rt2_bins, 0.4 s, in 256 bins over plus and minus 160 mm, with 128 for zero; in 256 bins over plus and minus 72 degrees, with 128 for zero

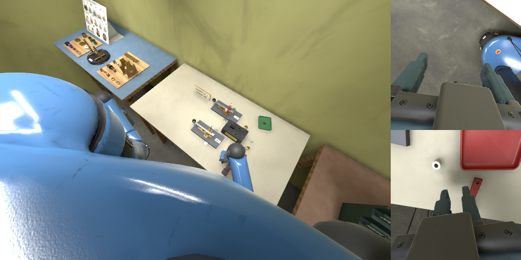R 308 -83 67, 0 0 -100, 11 -99 0, 23. L 300 596 123, 0 0 -100, 0 -100 0, 94. Base. Camera 87 23 855, 40 16 -90, 38 -93 0

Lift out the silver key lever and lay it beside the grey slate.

0 168 175 157 128 128 158 193 128 128 128 128 128 128 0 128 128 128
